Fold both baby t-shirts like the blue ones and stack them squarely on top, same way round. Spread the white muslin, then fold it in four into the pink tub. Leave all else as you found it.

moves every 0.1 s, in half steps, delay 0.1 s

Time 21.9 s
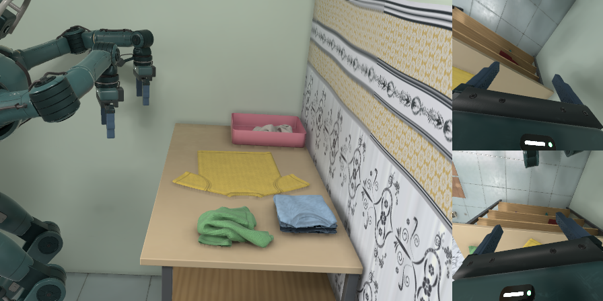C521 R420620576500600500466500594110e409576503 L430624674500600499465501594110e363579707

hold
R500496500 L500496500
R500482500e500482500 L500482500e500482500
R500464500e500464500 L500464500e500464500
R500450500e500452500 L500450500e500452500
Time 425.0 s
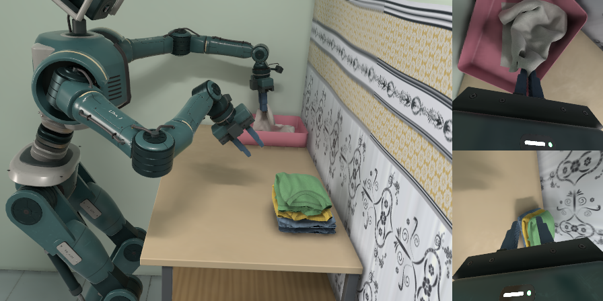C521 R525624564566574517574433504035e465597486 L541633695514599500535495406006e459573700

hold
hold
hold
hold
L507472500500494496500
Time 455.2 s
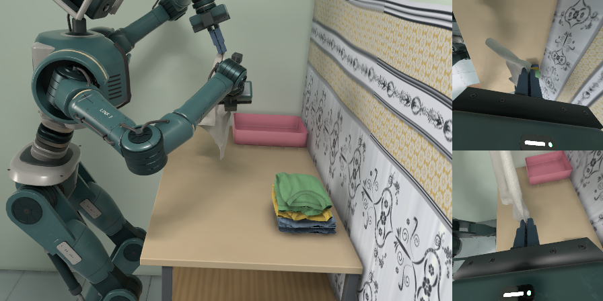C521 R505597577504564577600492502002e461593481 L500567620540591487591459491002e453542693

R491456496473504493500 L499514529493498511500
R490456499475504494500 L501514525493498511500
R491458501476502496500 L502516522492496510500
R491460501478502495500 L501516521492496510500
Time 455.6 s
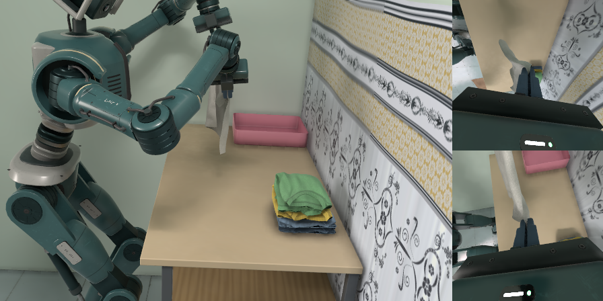C521 R504588576509577563599487501002e467582485 L500570626533593483594466495002e452546698

R492462502479504496500 L502514518494498509500
R491462505479504496500 L502514515495498510500e491508512
R494462509479504496500 L501514513495496510500
R494466509481504495500 L500512512494496509500
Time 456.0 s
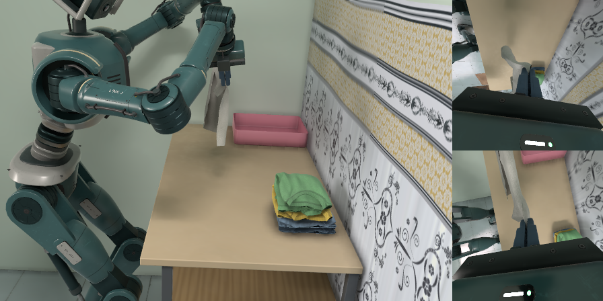C521 R502580577513585551599485501002e471573491 L500573630527594478596472499002e450550701

R496478505488502496500
R498492501 L501502502
hold
hold
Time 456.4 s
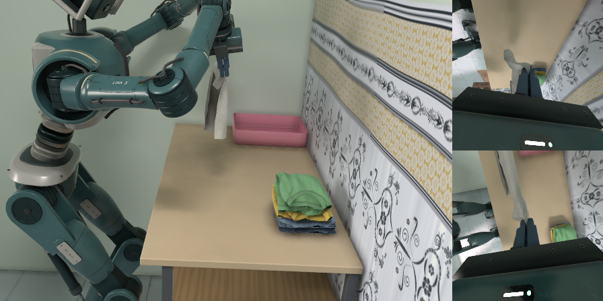C521 R501575578516589542598483501002e473567496 L500575631524594476597476501002e450551703

hold
hold
hold
hold
hold
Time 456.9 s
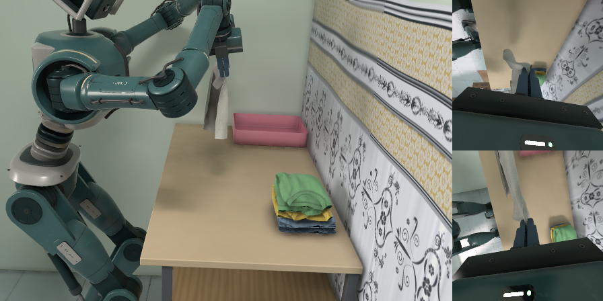C521 R501575578515589542598483501002e473567496 L500575631524594476597476501002e450551703

hold
R482526502499500503500 L482526504505500504500
R463550504 L464552506511498510500
R459562506499500505500 L460564508515498512500
R468558505499500505500 L468560505513498511500
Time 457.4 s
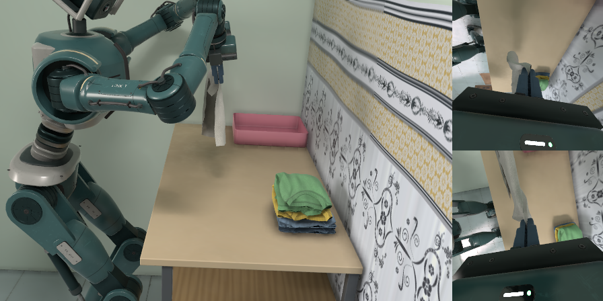C521 R496582579514590542599484501002e473569494 L496582632520596481598480501002e449552704

R477558505499500505500 L476556507513498511500
R483556506499500505500 L483556506515498512500
R489554505499500505500 L489552505513498511500e510504494
R496550505 L496550505511498510500
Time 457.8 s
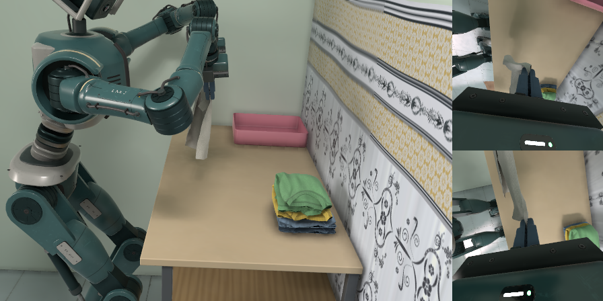C521 R492594580510591541599488501002e472575492 L491594633513599490599487500002e451555704

R503548505498500504500 L503548505507498507500
R513546506497500502500 L513546506
R526544505496500500500e504512507 L526544508499500503500
R536542506496502500500e506508510 L536542506497500502500
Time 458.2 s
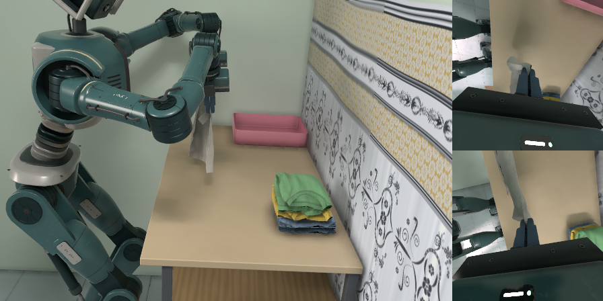C521 R493604581509592539600490501002e472580492 L492604634508599494600492501002e453558703

R545538505496502500500 L545540505
R550538505494500501500 L550540505497500499500
R551540504 L550540505
R548540506496502500500 L549540503498500501500
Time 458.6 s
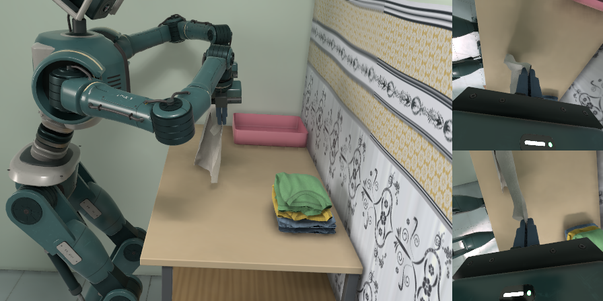C521 R502612582507593536600491501002e474582495 L502612635507599492600493501002e456562702

R544542503496502500500 L546540502497500502500
R544542503495500499500 L544542503496500500500e513516490
R544542503495500499500 L543544504496500500500
R544542503 L544542503496500500500
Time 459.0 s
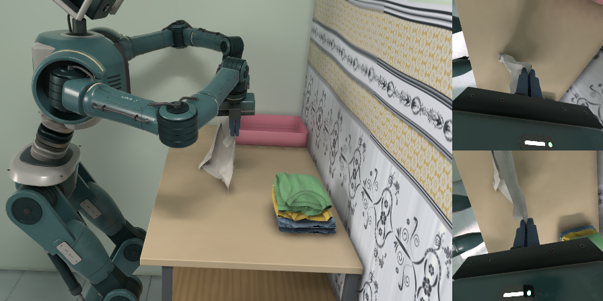C521 R512621583507594532600492501002e476585499 L511621636506599490600494501002e459567699

R546544502497502499500 L546544502494500501500
R546544502495502499500 L548542501495500499500
R546542502 L546542502495500499500
R546542502495500499500 L546544502496502500500
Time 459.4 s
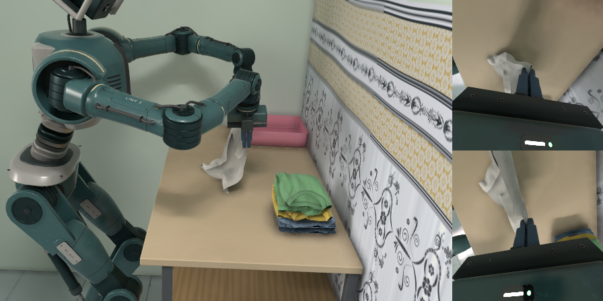C521 R521630584508595529600492501002e478588504 L521630636506599486600494501002e463572696

R548544501495500499500 L548544501496500500500
R547542504495500499500 L548544501496500500500
R546544502495502499500 L546544502494500501500
R546544502493502500500 L546544502494500501500
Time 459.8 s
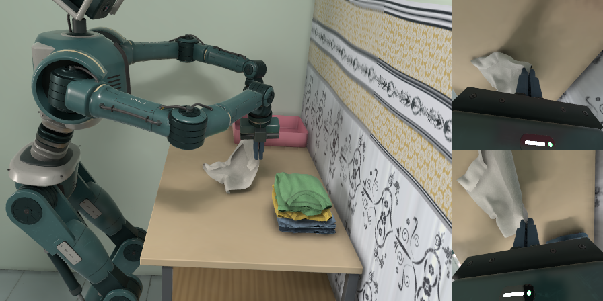C521 R531639584508596526600492501002e480591511 L531640637505598483600495501002e467578691

R549544503493502500500 L548546501493500500500e519524465
R549544503492502498500 L549546500493500500500
R548544501492500498500 L549546500494500501500
R543540502492500498500 L545542501494500501500
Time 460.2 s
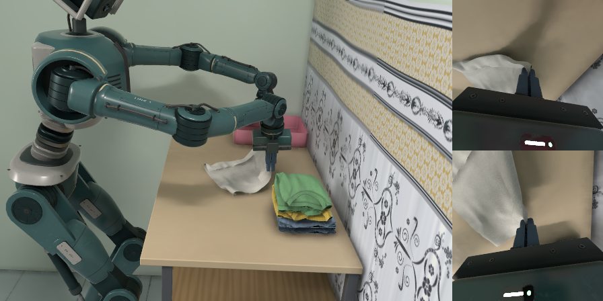C521 R541649585508598520600492501002e482593521 L540649637504597478600496501002e471583683

R529526501 L531526500
hold
hold
hold
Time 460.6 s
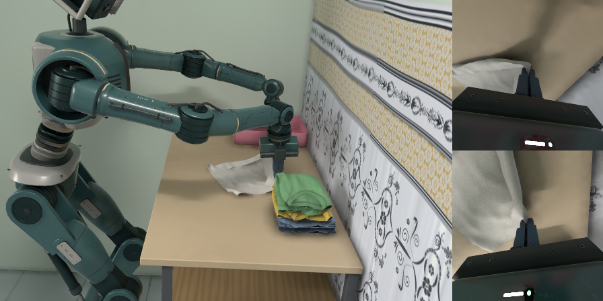C521 R546653585508598517600491501002e483594529 L545654637503597475600497501002e474588675

hold
hold
R503498501500500500510 L500500500500500500507
R503500501500500500514 L503500501500500500514
R503500501
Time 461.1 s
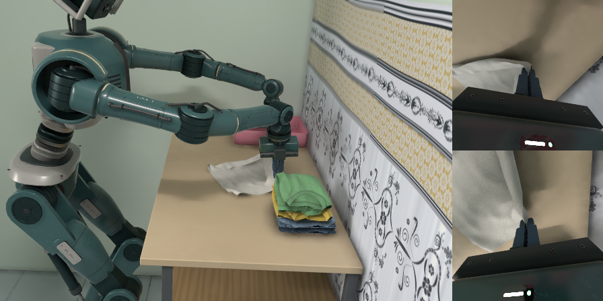C521 R546653585509598517600491501008e483594529 L545654637503597476600497501006e474588675

R502500499500500500508 L502500499500500500508
R500498500
R501498502500500500508 L500498500500500500508
R501498502
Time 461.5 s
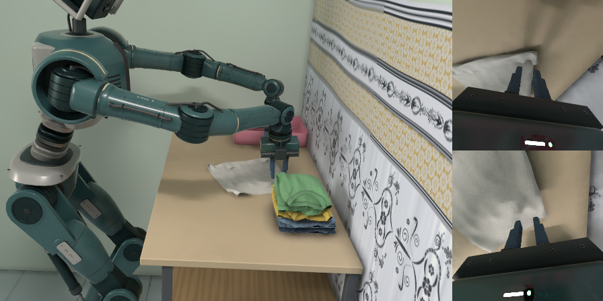C521 R546653585508598517600491501024e483594529 L546654637503597476600497501023e474588674

R500496500 L500496500
R498486497 L499488503502500499500
R496476493503500501500 L499478505506500499500
R494460490 L499464510508500498500
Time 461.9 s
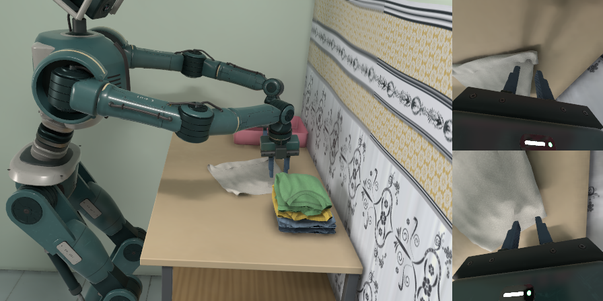C521 R546652585508598517600491501032e483593529 L546653638504597476600497501031e474587675

R491450485 L497454511506500499500
R489442481 L498450515506500499500
R486442478 L497450518506500499500
R480446475503500501500 L493454519506500499500
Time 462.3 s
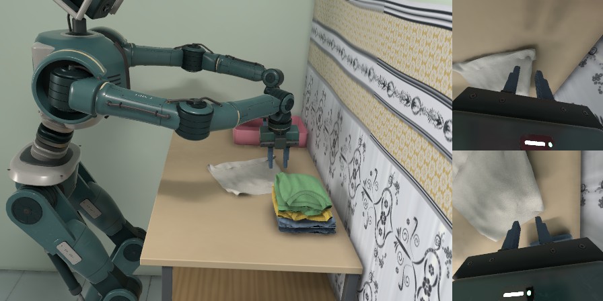C521 R545642582508598518600491501032e483589523 L545644640505598481600495501031e473582678

R472452470 L487458522506498499500
R463454462 L483460527506500499500e484470531
R454452455 L477460531506500499500e483464534
R446452451503500501500 L470462535506500499500e477470542
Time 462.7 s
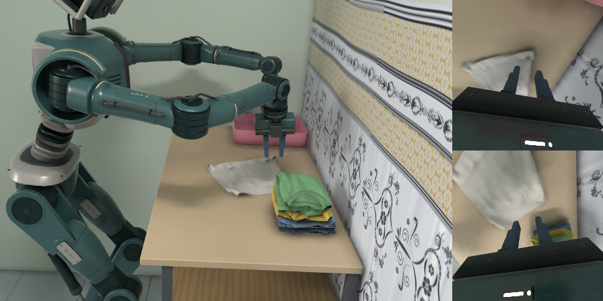C521 R539631575509598520600491501032e481585513 L543635645506599485600494501031e471577683

R444458450 L468466536506500499500
R464470468 L481474523504500500500
R484492486 L492494510
hold
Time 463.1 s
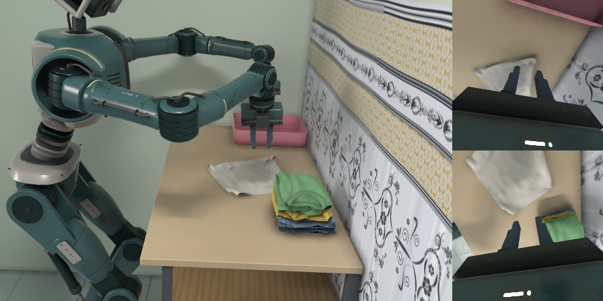C521 R529622566509597521600491500032e476582499 L537627651507599490600493501031e467572690

hold
hold
hold
R490510504498490501500 L478504487500496500500
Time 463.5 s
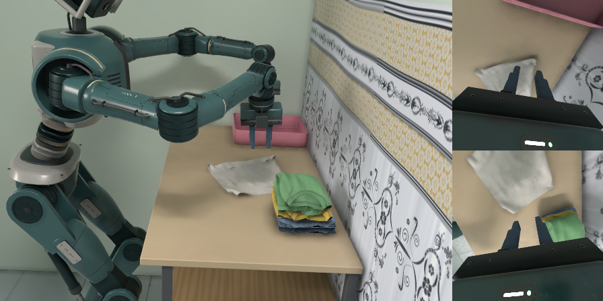C521 R529622566508597521600491501032e476582499 L538628651507599490600493501031e467572690

R481518507496482500500 L454508474503490501500
R476522510495478499500 L443510469503488501500
R477522509495476499497 L445512468503488501500
R479524508496476500500 L448514469504490502500
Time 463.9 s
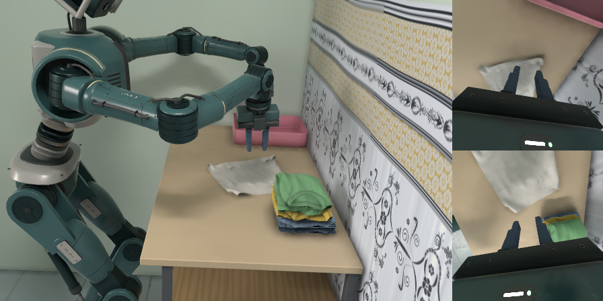C521 R526625567506598519599491511032e476583499 L530629647507599491600493506031e464572694

R481524507496478500500 L450516468504490502497
R482524509497478499500 L453516470504490502500e496496505
R484524508497478499500 L452518468501488502500e500496500
R484526508496478500500 L454518467503488501500
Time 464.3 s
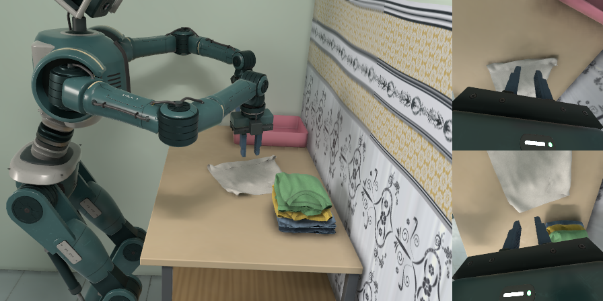C521 R522630569504598517596492527029e476585500 L520632640507600494599494513028e463572696

R485526507496478500500 L457520468503490501500
R486526508495478499500 L460520468504490502500
R488526507495478499500 L461522467502490503500
R488526507496482500500 L462522469503492501500
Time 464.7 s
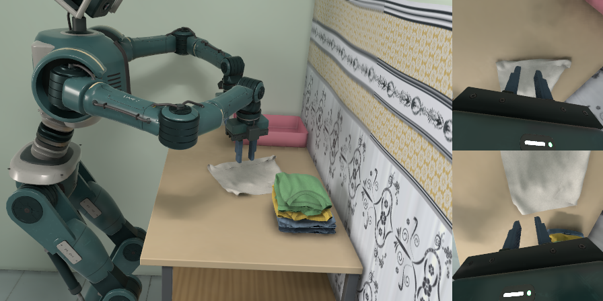C521 R518636571501599514590493543029e477587501 L511636633507600497598494521028e463572695

R490528506498486501500 L464524468503492501500
R491528508498488501500 L466526467501492502500
R493528507497490499500 L467528469501494502500
R493530507497490499500 L469530468501494502500
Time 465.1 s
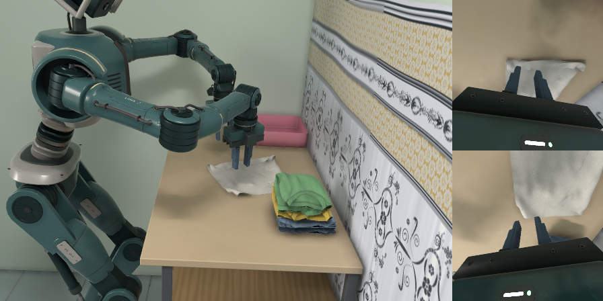C521 R516641572499599512584494553029e477590502 L503641627506600499596494527028e465574693

R493532507499488498500 L471532468503494501500e514506480
R494532506499488498500 L473534467503492501500
R494528506498490501500 L475530471
R496518505498494501500 L483520480500496500500
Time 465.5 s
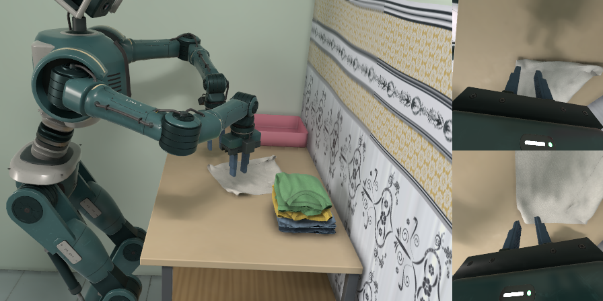C521 R515648573499599511580494560029e477592504 L497647620506600501595494532028e468576688

R499506503 L496508493500498500500
hold
hold
hold
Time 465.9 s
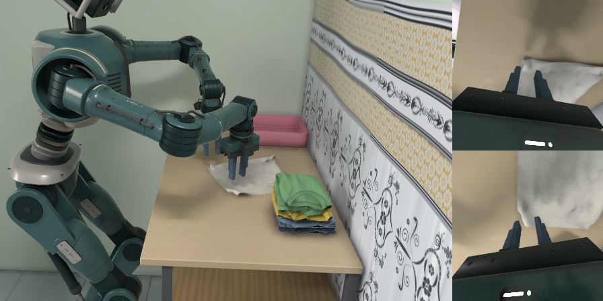C521 R514650574499600510578495562029e477593504 L495650617505600502594495533028e469578686

hold
hold
R501498497
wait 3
R500510500 L500510500
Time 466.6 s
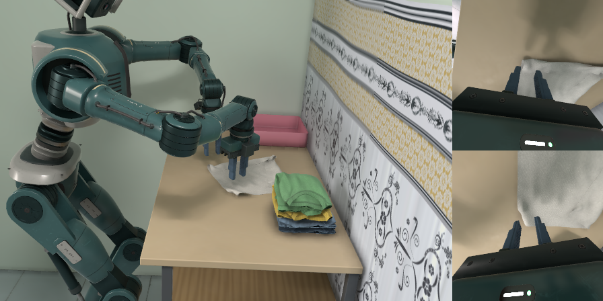C521 R514650574499599510578495562029e477593504 L495650617505600502594495533028e469578686

R500520500 L501520497
R501530497 L500530496
R501534497 L500534496
R501536497 L500538496
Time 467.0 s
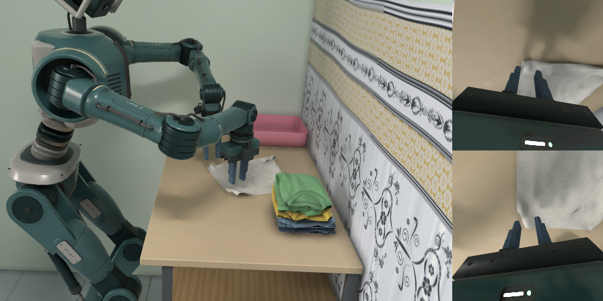C521 R514654573499600510578495562029e477595504 L495655617505600502594495533028e470580685

R502534499 L500536496
R503530498 L501532495
R501526497 L500526496
R501514497
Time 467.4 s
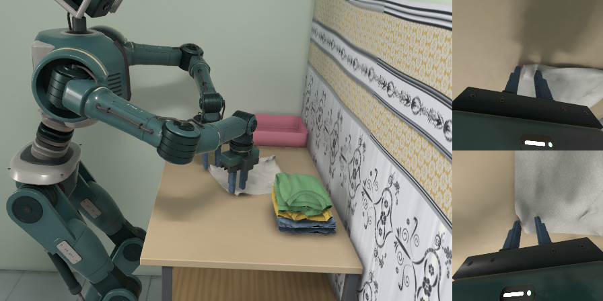C521 R515661573498600510578495562029e476598505 L495662616505600502594495533028e470584683

L500504500
R500500500500500500497
R500500500500500500496
R500500500500500500509
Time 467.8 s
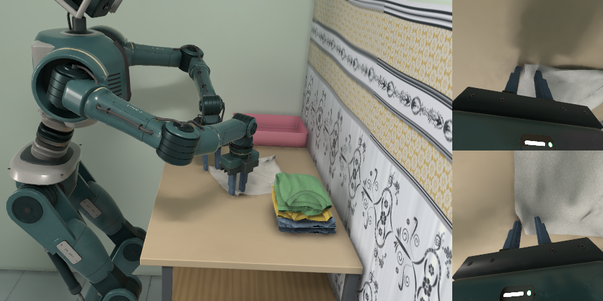C521 R515662573499600510578495562025e476599505 L495663616505600502594495533028e471585683

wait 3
L500502500
L500504500
hold
hold
R501500502500500500496 L503504501500500500495
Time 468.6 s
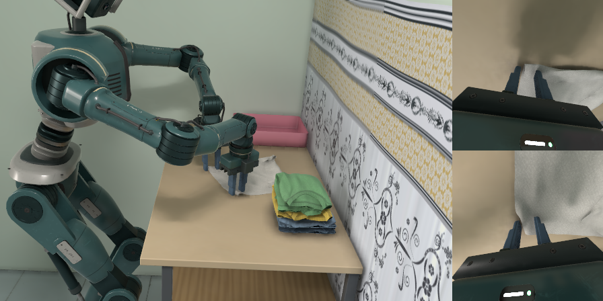C521 R515662573499600510578495562028e476599505 L495663616505600502594495533028e471585683

R502500503500500500491 L503504501500500500490
R504500502 L505502501
R504500502500500500494 L507502503500500500493
R504500502
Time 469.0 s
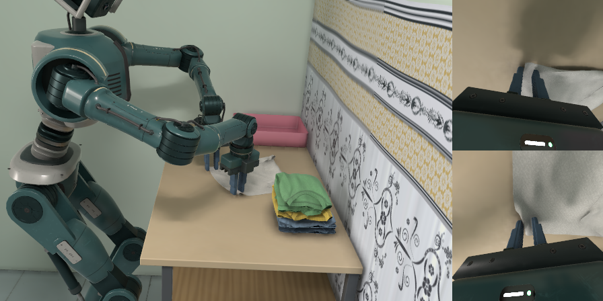C521 R515662573499600510578495562014e476599505 L496663616505600502594495533015e471585683

R502500503500500500497 L503502501500500500497
R502500503 L503502501
R504500502500500500497 L504502502500500500497
R504500502 L504502502
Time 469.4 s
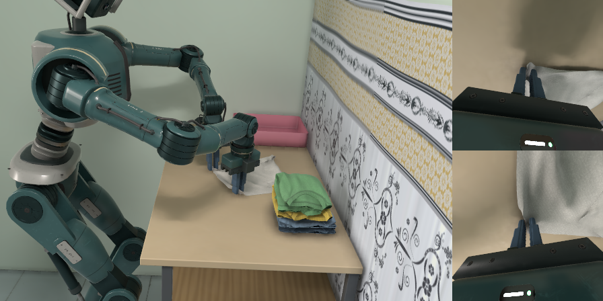C521 R516662574499600510578495562005e476599506 L496663616505600502594495534005e471585683

R503500501500500500495 L503502501500500500495
R503502501 L503502501
R503502501 L504502502
hold
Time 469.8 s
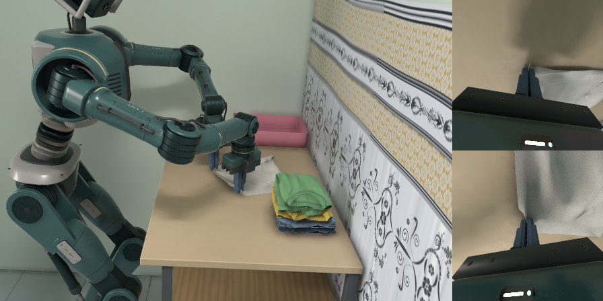C521 R516662574499599510578495562002e477598507 L497663616505600501594495534002e470585683

hold
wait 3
R503488501502502499500 L504488502502502499500
R505472501 L510472505e501478502
R508458502501502497500 L515456505501504497500e500466504
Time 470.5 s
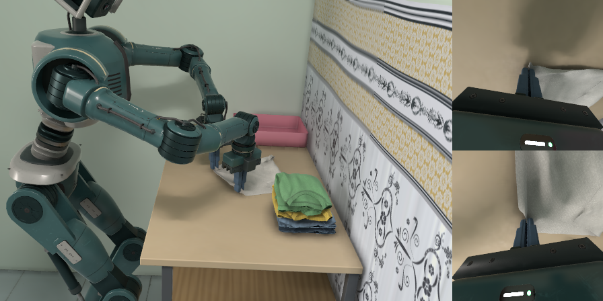C521 R517660574499599511579494561002e477598506 L498662617506600502594494533002e470585683

R508452502501504497500 L518450506500504496500e499470505
R507456500501504497500 L515454505
R507460500503502498500 L512460504501502497500
R503480501502502499500 L507478503
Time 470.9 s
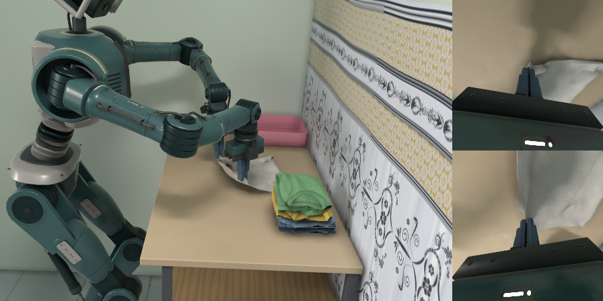C521 R518651575501599511580492560002e478594506 L501652618508600502595492531002e470579685

hold
hold
hold
hold
R504480502502502499500 L510480505502504499500
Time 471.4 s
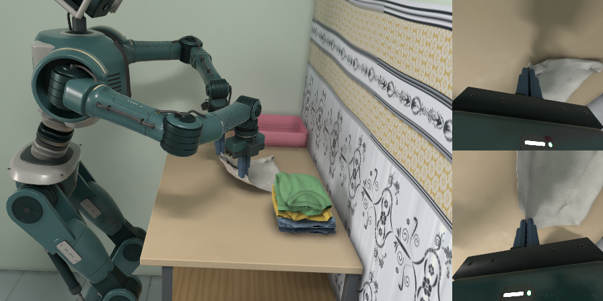C521 R519649575502599512580491559002e478593505 L502650618508600502595491530002e470577685

R508460505502506499500 L520460509501506497500
R509448506502506499500 L523448511501508497500
R507448507502506499500 L522450513501508497500
R507446507503508498500 L522448513502506499500
